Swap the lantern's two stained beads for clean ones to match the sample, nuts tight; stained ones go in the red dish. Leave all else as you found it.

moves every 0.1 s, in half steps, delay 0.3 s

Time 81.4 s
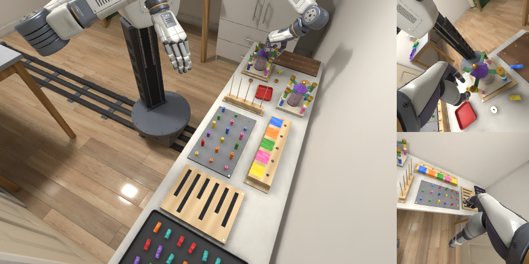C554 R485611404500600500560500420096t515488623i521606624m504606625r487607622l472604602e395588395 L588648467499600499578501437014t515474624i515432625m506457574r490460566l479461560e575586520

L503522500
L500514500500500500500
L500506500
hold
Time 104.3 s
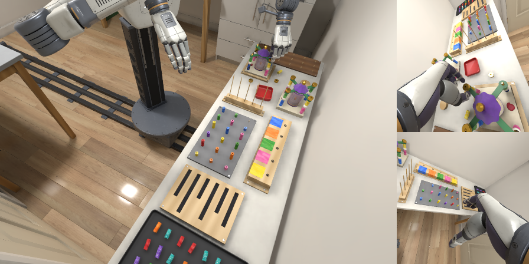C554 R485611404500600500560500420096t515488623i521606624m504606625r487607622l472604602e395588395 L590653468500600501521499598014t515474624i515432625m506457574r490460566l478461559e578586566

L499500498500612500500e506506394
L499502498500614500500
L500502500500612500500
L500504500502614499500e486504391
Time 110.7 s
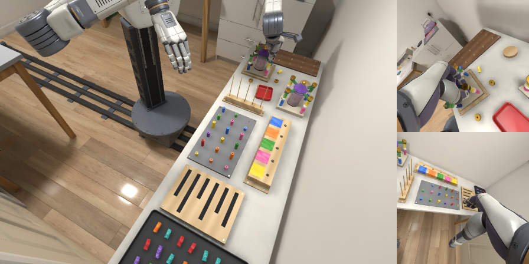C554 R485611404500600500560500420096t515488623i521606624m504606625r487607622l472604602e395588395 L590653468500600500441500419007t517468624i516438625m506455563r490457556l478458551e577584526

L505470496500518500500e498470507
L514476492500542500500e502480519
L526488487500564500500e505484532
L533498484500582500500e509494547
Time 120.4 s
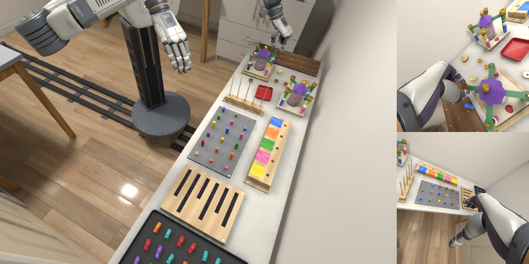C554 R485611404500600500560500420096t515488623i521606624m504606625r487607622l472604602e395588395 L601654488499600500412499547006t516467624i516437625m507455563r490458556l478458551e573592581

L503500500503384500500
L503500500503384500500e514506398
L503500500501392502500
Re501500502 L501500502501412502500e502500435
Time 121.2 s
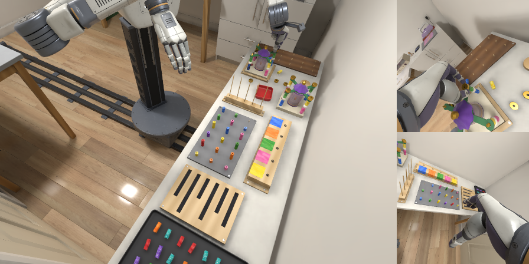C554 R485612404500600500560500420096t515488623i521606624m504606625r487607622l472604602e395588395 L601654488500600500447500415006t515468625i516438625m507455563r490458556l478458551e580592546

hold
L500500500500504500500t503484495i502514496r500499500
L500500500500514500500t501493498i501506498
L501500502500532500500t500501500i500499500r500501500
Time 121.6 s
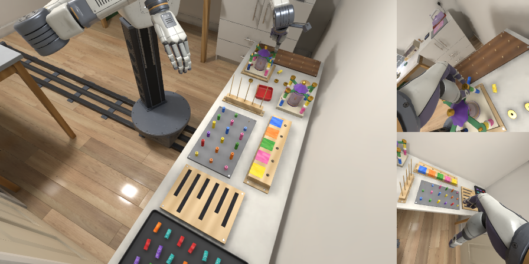C554 R485611404500600500560500420096t515488623i521606624m504606625r487607622l472604602e395587395 L601654488500600500454500411006t515468625i516438625m507455563r490458556l478458551e580591545

L501498502500552500500t500503500i500498500r500501500
L500498500500578500500t499504500i500496500
L500498500498600501500t499504500i500496500e493488576
L498498501498612501500i500498500
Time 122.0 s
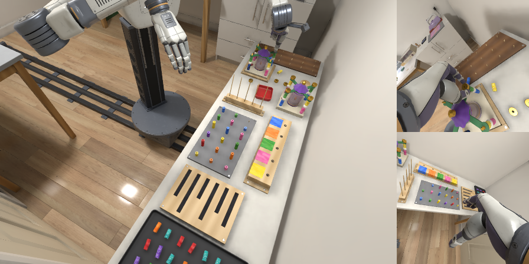C554 R485612404500600500560500420096t515488623i521606624m504606625r487607622l472604602e395587395 L601654488500600500441500419009t516469625i516436625m507455563r490458556l478458551e580591549

L498498501499612498500t500503500m500501505r500500503l500501504
L498498501499614498500t500501500m500502507r500501504l500501503
L500498500498612501500m499501508r500501507l501502506
L500498500498606501500m499500506l500501503
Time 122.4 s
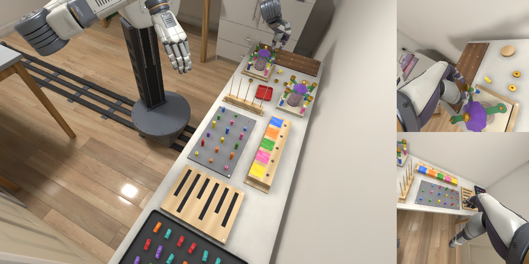C554 R485611404500600500560500420096t515488623i521606624m504606625r487607622l472604602e395587395 L601654488499600500402499478014t515473625i516433625m507455563r490458556l478458551e578589567

L500498500497602500500m500500502r500501504l500500503
L500498500497592500500i499499500m500500502r500500502l500500502
L503498500498582501500m500500502r500500502
L502500499498576501500
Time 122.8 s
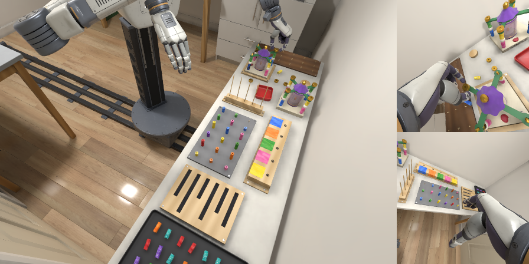C554 R485611404500600500560500420096t515488623i521606624m504606625r487607622l472604602e395587395 L601653488500600501416499554014t515474625i516433625m506457572r490459563l478461557e571591585

L502500499498576501500l501500501
L503500500498576501500m500500501
L503500500499576498500
Re498500501 L500500500499580498500i500501500e517492466
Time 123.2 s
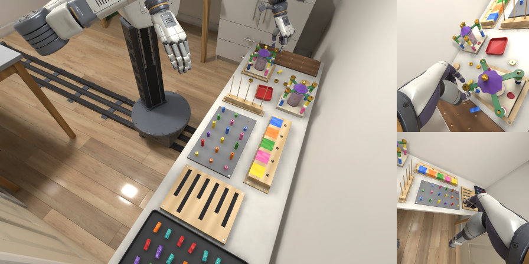C554 R485611404500600500560500420096t515488623i521606624m504606625r487607622l472604602e395587395 L601653488500600501460499592015t515474625i515432625m506457573r490460565l478461558e569591588

L499500498500586500500
L500498497498592501500
Re498500501 L499500498500604500500e530502418
Re502510499 L499502498500610500500
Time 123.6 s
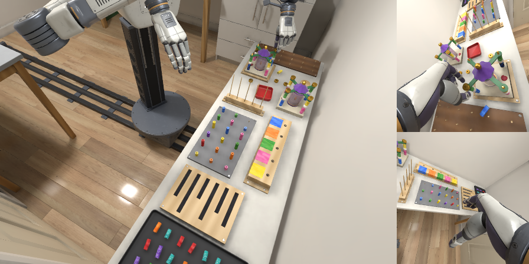C554 R485611404500600500560500420096t515488623i521606624m504606625r487607622l472604602e395587395 L601653488500600501515499599015t515474625i515432625m506457574r490459566l479461559e573590582

L500500497500612500500
L500502500500614500500
L500504500500616500500e510502393
L498504501502614499500
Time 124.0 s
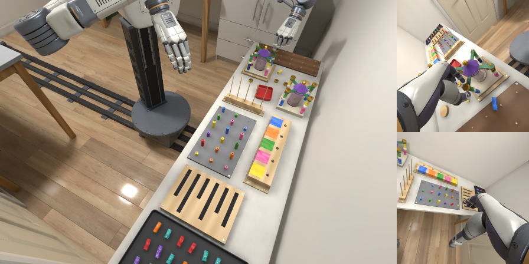C554 R485611404500600500560500420096t515488623i521606624m504606625r487607622l472604602e396588395 L601653488500600500578500563015t515474625i515432625m506457574r490459566l479461559e578591563

L500502500502614499500
L500502500503608498500e497494431
L501504502503590498500
L501502502502566499500
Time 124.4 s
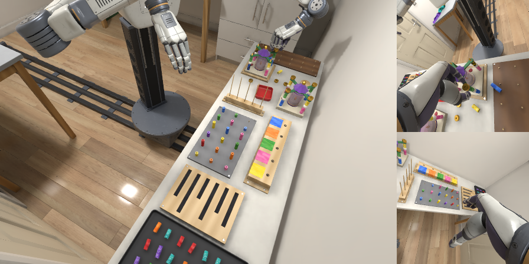C554 R485612404500600500560500420096t515488623i521606624m504606625r487607622l472604602e396589395 L601654488499600499599500486015t515474625i515432625m506457574r490459566l479461559e580591543

L501502502502534499500
hold
hold
L500500500500500500500
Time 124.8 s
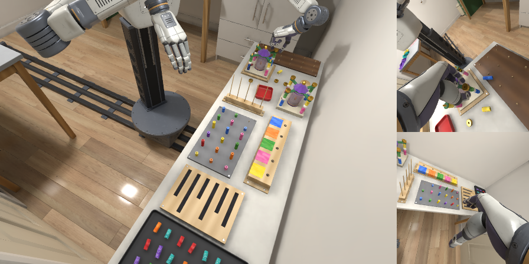C554 R485611404500600500560500420096t515488623i521606624m504606625r487607622l472604602e396589395 L601654488499600500575500434015t515474625i515432625m506457574r490459566l479461559e579590537

hold
Lt500496500i500502500
Lt500494500i500505500
Lt500494500i500505500
Lt500495500i501505500
Lt500497499i500502499
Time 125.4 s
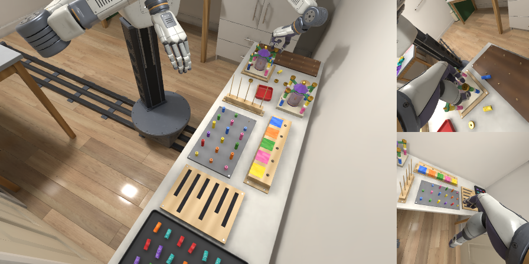C554 R485611404500600500560500420096t515488623i521606624m504606625r487607622l472604602e396589395 L601654488500600500574500433012t515472625i515433625m506457574r490459566l479461559e579590536

Lt500491497i501508497m500500498r500500499l500500499
Lt501484494i502514495m500500497r500500497l500500497
Lt502482494i503516495m500500497
Lm500500497r500500497
L500498500500484500500m500500497r500500497l501500498e502496503
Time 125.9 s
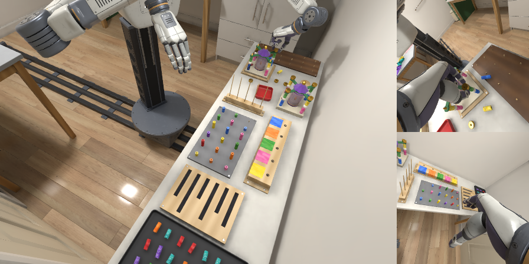C554 R485611404500600500560500420096t515488623i521606624m504606625r487607622l472604602e396589395 L601654488500600500574500433006t515468624i515437625m506457572r490459565l479460558e579590536

L500498500500460500500m500500497l501499498
L500500500500430500500m500500497r500500497l500499498
L500500500500404500500e505506549
L500500500500390500500i501515495m500500497r499500497l500500498
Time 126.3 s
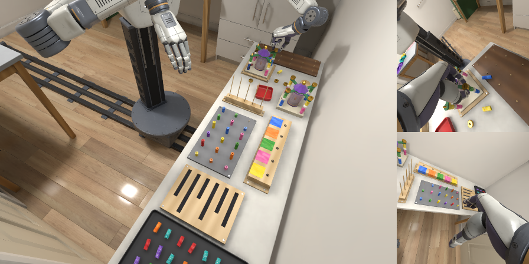C554 R485611404500600500560500420096t515488623i521606624m504606625r487607622l472604602e396588395 L601654488500600500582500443006t515468624i517438625m506457569r491460561l479460555e579590537

L498498501500386500500
L498498501500386500500m500500497r500499498l500499498e496496605
L500498500499386498500
L500500500499386498500
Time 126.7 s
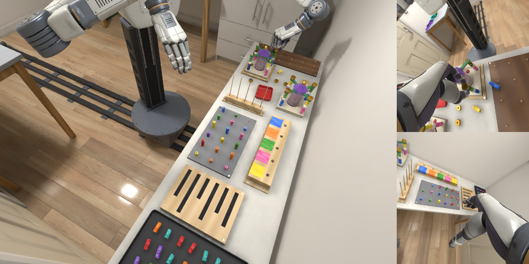C554 R485611404500600500560500420096t515488623i521606624m504606625r487607622l472604602e396589395 L601654488500600501599500514006t515468624i516438625m507457565r490460558l479460553e580592551

L500500500497386500500t503483495m500499499r499499499l500499499
L500498500498392501500
L500500500498400501500
L500500500500408500500m500499500r500498499
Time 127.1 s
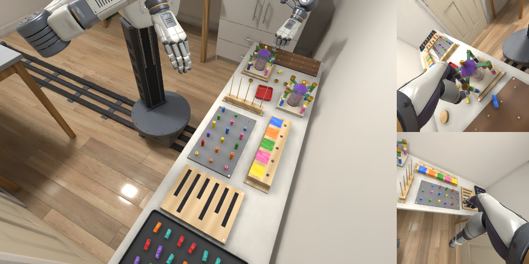C554 R485611404500600500560500420096t515488623i521606624m504606625r487607622l472604602e396589395 L601654488500600501558499582006t515468624i515438625m507456563r490459557l478458551e576591573

L499500498499416498500
L499500498499424498500
L499500498500426500500
L499500498501426502500
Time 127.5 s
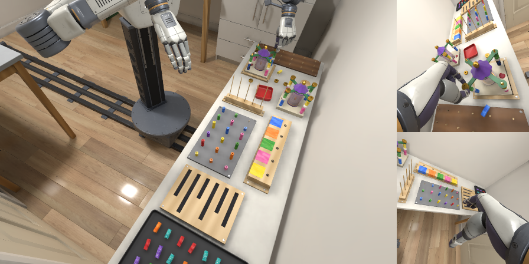C554 R485611404500600500560500420096t515488623i521606624m504606625r487607622l472604602e396589395 L601654488500600501494499600006t516468624i515438625m507455563r490457556l478458551e571591586

L499500498500426500500
L500500500500424500500
L500500500500414500500
L502500499500404500500
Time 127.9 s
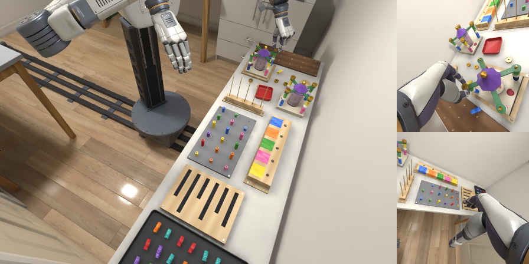C554 R485611404500600500560500420096t515488623i521606624m504606625r487607622l472604602e396589395 L601654488500600500445500583006t516468624i515437625m507455563r490457555l478458551e569591588

L502500499502396499500
L502500499503388500500
L502500499503386500500
L502500499503384500500
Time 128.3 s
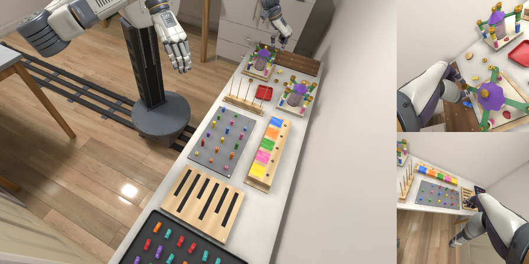C554 R485611404500600500560500420096t515488623i521606624m504606625r487607622l472604602e396589395 L601654488500600499405500532006t516468624i515437625m507455563r490457555l478458551e574592579

L500500500503384500500
L501500502504384502500
L500500500504398502500
L500500500504418502500e504460431
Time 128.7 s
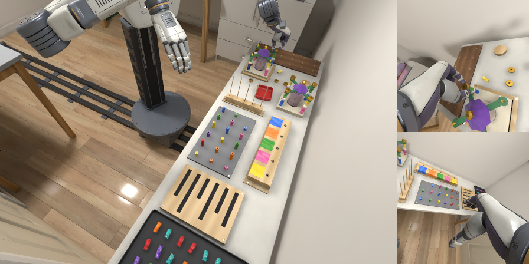C554 R485611404500600500560500420096t515488623i521606624m504606625r487607622l472604602e396589395 L601654488500600498417499444006t515468624i515437625m507455563r490457555l478458551e579594559

Re498496501 L498500501501450502500e501444456
L500498503501478502500
Lt502485495
Lt501490497i502510497
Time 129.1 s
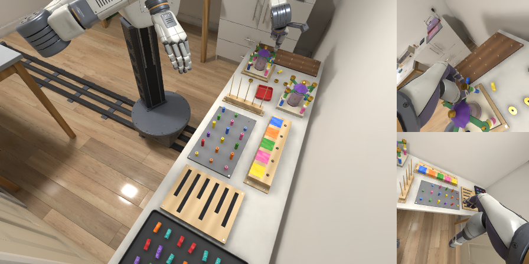C554 R485612404500600500560500420096t515488623i521606624m504606625r487607622l472604602e395588395 L601654488501600499454499411006t516468624i515437625m507455563r490457555l478458551e580590546

L500500500t500493498i501506498
Lt500495499i500504499
L500500500500506500500t500498500i500501500
L500500500500518500500t500501500i500499500
L500498500500536500500t500503500i500497500
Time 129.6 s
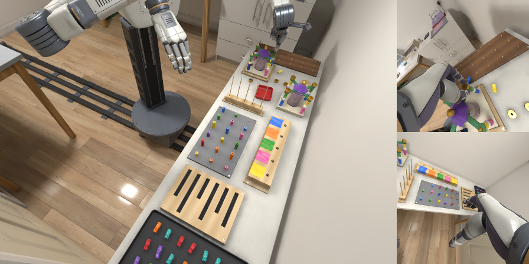C554 R485611404500600500560500420096t515488623i521606624m504606625r487607622l472604602e395588395 L601654488500600500454500411007t516468625i515437625m507455563r490457555l478458551e580589545

L500498500500556500500t500504500i500496500
L501498502500582500500
L500498503500602500500t500503500i500499500m500501504r500501502l500501501e493488582
L498498501499612498500m500502507r500502506l501502505
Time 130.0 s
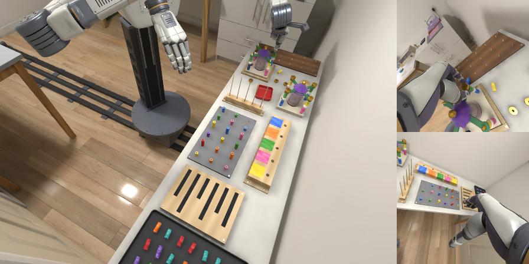C554 R485612404500600500560500420096t515488623i521606624m504606625r487607622l472604602e395588395 L601654488500600500439500421011t516471625i515434625m507455563r490457555l478458551e580589549

L497496500499614498500m500502508r500502504l501503505
L500496500500612500500m500502504r500503504l501502505
L500498500498612501500m500500503r500502504l500500503
L500498500498608501500m500500502l500500503
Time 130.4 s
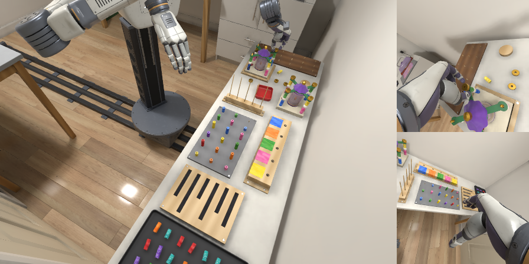C554 R485612404500600500560500420096t515488623i521606624m504606625r487607622l472604602e395588395 L601654488500600500402500482014t516474625i515432625m507457568r490458559l478459554e577588568

L501500502497600500500
L501500502497590500500m499499502r500500502
L503500500498580501500l501500501
L503498500498576501500r500499501
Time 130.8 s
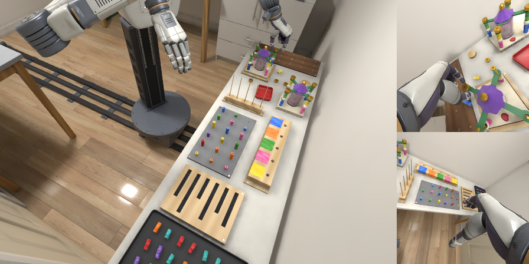C554 R485611404500600500560500420096t515488623i521606624m504606625r487607622l472604602e395588395 L601653488500600501418499557014t516474625i515432625m507458572r490461564l478461558e571590585

L503500500498574501500r500499501
L503500500500576500500e507494487
L502500499499578498500
L500500497499582498500
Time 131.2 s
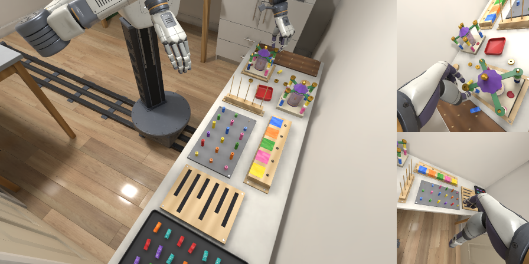C554 R485611404500600500560500420096t515488623i521606624m504606625r487607622l472604602e395588395 L601653488499600501462499593014t516474625i515432625m506457574r490460565l479461559e569591588

L499500498498588501500
L499498498498596501500
L500500500500604500500
L500502500500610500500
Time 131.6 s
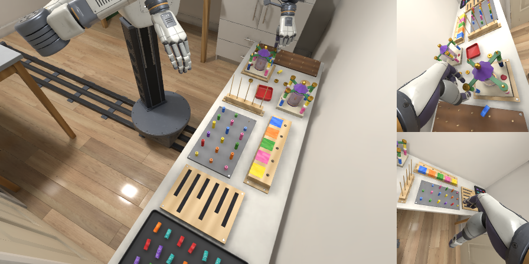C554 R485611404500600500560500420096t515488623i521606624m504606625r487607622l472604602e395588395 L601653488500600501519499598014t516474625i515432625m506457574r490460566l479461559e573590581

L499502498500612500500
L499502498500614500500
L500502500502614499500
L500504500502616499500
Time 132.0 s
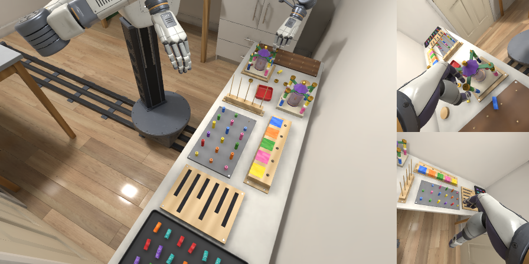C554 R485611404500600500560500420096t515488623i521606624m504606625r487607622l472604602e395588395 L601653488500600500581500559014t516474625i515432625m506457574r490460566l479461559e579592562

L500504500502614499500
L500502500502604499500
L503502500502586496500
L503502500502560496500
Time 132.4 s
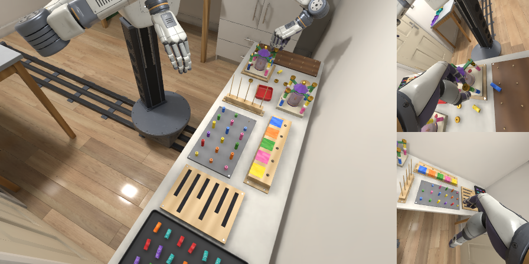C554 R485611404500600500560500420096t515488623i521606624m504606625r487607622l472604602e395588395 L601654488499600499598501481014t516474625i515432625m506457574r490460566l479461559e580594543

L501502502502530499500
hold
hold
L500500500
